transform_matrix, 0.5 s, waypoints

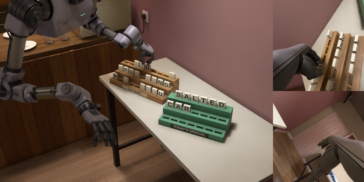R 421 -327 213, 38 -48 -79, 86 -13 49, 96, tips 15 -12 123, 26 105 124, 5 106 125, -16 106 122, -40 102 103. L 209 425 176, -22 8 -97, -72 -69 11, 16, tips 14 -31 125, 22 -63 126, 5 -62 125, -11 -40 66, -27 -38 59. Base. Camera 975 -1012 965, -43 74 -52, 87 48 -4
right matrix: 0.338 0.861 0.381 0.421 0.868 -0.129 -0.479 -0.327 -0.363 0.493 -0.791 0.213; gripper: 0.096; thumb: 0.015 -0.012 0.123; index: 0.026 0.105 0.124; middle: 0.005 0.106 0.125; ring: -0.016 0.106 0.122; little: -0.040 0.102 0.103
left matrix: 0.661 -0.718 -0.219 0.209 -0.722 -0.688 0.075 0.425 -0.205 0.109 -0.973 0.176; gripper: 0.016; thumb: 0.014 -0.031 0.125; index: 0.022 -0.063 0.126; middle: 0.005 -0.062 0.125; ring: -0.011 -0.040 0.066; little: -0.027 -0.038 0.059
base: 0.000 0.000 0.000

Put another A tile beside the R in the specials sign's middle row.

right matrix: 0.333 0.862 0.382 0.422 0.872 -0.127 -0.472 -0.327 -0.358 0.490 -0.795 0.214
left matrix: 0.918 -0.232 -0.321 0.123 -0.204 -0.972 0.118 0.482 -0.340 -0.043 -0.940 0.162; gripper: 0.017; thumb: 0.015 -0.031 0.125; middle: 0.005 -0.061 0.125
